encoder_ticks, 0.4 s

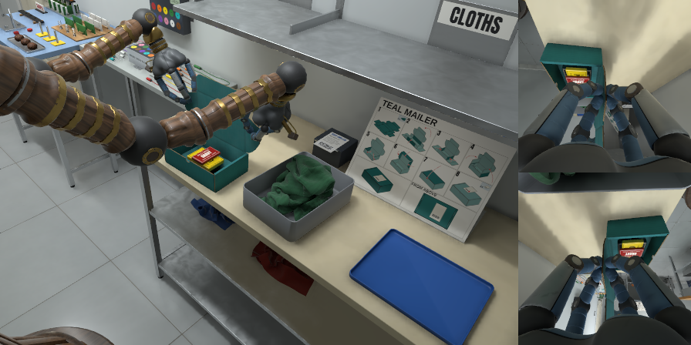R joints -3 39 20 66 19 -101 -135, 840 -207 1046, 15 50 -85, -61 73 32, 10, tips 0 -16 180, 15 0 179, 1 14 180, -15 0 180. L joints -5 39 11 65 24 -96 -128, 846 108 1046, 13 -51 -85, 63 70 -32, 10, tips 0 14 180, 17 0 179, 1 -15 180, -14 0 180. Torso joints 582. Base. Camera -28 -890 1733, 63 48 -61, 63 -78 4
2017,2493,2281,2800,2267,902,510,10,0,-16,180,15,0,179,1,14,180,-15,0,180,1986,2489,2178,2790,2323,954,597,10,0,14,180,17,0,179,1,-15,180,-14,0,180,582,0,0,2048

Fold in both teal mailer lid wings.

1951,2420,2337,2932,2249,938,696,0,0,1,168,-10,0,162,-1,-13,161,10,0,163,1939,2411,2210,2922,2293,992,796,0,0,-7,166,-12,0,160,0,15,159,15,0,160,583,0,0,2048
